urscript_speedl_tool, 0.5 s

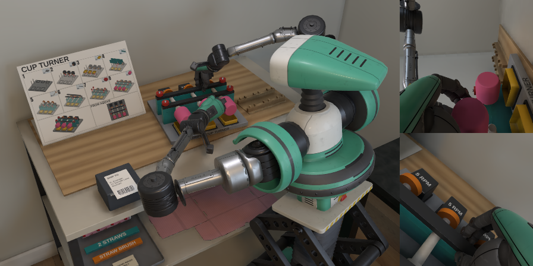R 6 959 1558, 1 100 2, -49 -2 87, 12, tips 19 37 122, 25 66 127, 7 64 128, -10 43 56, -22 42 51. L 31 934 1367, -18 47 86, -87 34 -36, 49, tips 15 -14 124, 24 -78 125, 5 -79 125, -10 -43 56, -22 -42 51. Base. Camera 1064, 0 61 80, 100 1 0

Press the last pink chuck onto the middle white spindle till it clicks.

speedl(in_tool([0.000, 0.000, 0.000, 0.00, 0.00, 0.00]), a=5) # right
rq_move(254) # right
set_thumb([0.000, 0.000, 0.000]) # right
set_index([0.000, 0.000, 0.000]) # right
set_middle([0.000, 0.000, 0.000]) # right
set_ring([0.000, 0.000, 0.000]) # right
set_little([0.000, 0.000, 0.000]) # right
speedl(in_tool([0.047, 0.018, 0.028, 0.00, 0.00, 0.00]), a=5) # left
rq_move(163) # left
set_thumb([0.000, 0.000, 0.000]) # left
set_index([0.000, 0.000, 0.000]) # left
set_middle([0.000, 0.000, 0.000]) # left
set_ring([0.000, 0.000, 0.000]) # left
set_little([0.000, 0.000, 0.000]) # left
set_base([0.000, 0.000, 0.000])
